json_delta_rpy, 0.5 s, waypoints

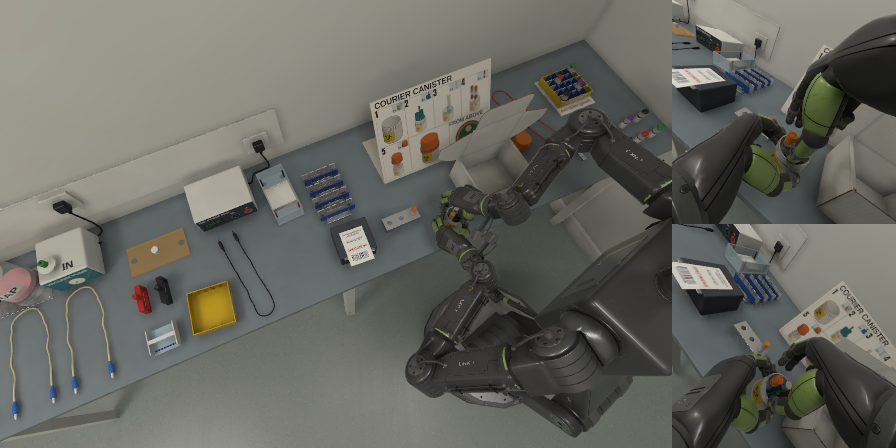R 427 38 154, 4 -4 -100, 99 12 4, 48, tips 15 16 124, 24 78 126, 7 78 125, -10 40 66, -21 39 60. L 421 32 108, 44 -73 -52, -85 -53 3, 48, tips 15 -16 124, 24 -78 125, 6 -78 125, -10 -43 56, -22 -42 51. Base. Camera 264 553 1183, 32 -20 -93, -62 -79 -4

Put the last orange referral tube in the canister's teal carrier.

{"right": {"position": {"x": 32.6, "y": 1.7, "z": 48.4}, "rotation": {"roll": 0.1, "pitch": 0.8, "yaw": 10.1}, "grip": 0.51, "thumb": {"thumb_x": 0.1, "thumb_y": -1.0, "thumb_z": 0.0}, "index": {"index_x": 0.0, "index_y": 0.7, "index_z": -0.1}, "middle": {"middle_x": 0.0, "middle_y": 0.6, "middle_z": 0.0}, "ring": {"ring_x": -0.1, "ring_y": 0.2, "ring_z": -0.6}, "little": {"little_x": 0.2, "little_y": 0.6, "little_z": -0.7}}, "left": {"position": {"x": -0.1, "y": 0.0, "z": 0.2}, "grip": 0.34, "thumb": {"thumb_x": 4.1, "thumb_y": -40.1, "thumb_z": -13.1}, "index": {"index_x": -1.6, "index_y": 21.5, "index_z": -4.2}, "middle": {"middle_x": -0.8, "middle_y": 19.9, "middle_z": -5.5}, "ring": {"ring_x": -0.1, "ring_y": -0.2, "ring_z": -0.1}, "little": {"little_x": 0.4, "little_y": 0.0, "little_z": -0.1}}, "base": {"forward": 0.0, "left": 0.1, "turn_left": 0.0}}
